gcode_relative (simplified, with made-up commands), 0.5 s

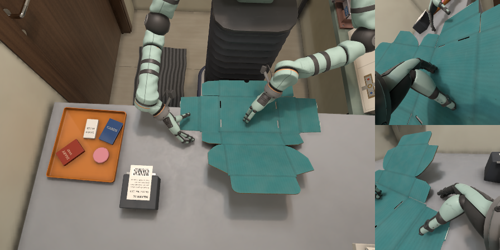R 488 -225 881, -23 72 -66, 97 18 -14, 81, tips 13 -11 103, 18 88 105, 4 89 105. L 404 22 865, 0 0 -100, -78 63 1, 81, tips 13 11 103, 18 -89 104, 3 -89 105. Base. Camera 797 -204 1779, -33 -3 -94, -6 100 -1

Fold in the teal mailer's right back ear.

T1 G91 G1 X6.1 Y30.0 Z1.0 A-0.5 B-0.5 C3.9 S80.6
